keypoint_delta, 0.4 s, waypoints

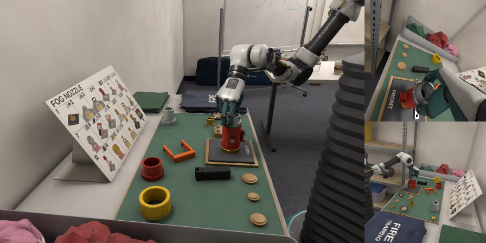R 163 347 761, 1 100 0, -53 0 -85, 55, tips 14 12 125, 24 82 125, 6 82 125, -10 40 61, -21 40 56. Base. Camera 490, -1 42 91, 100 2 0

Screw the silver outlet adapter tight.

R498500502521500444479500556t502520497i499489499m501490498r500501496l500501497 B500500500
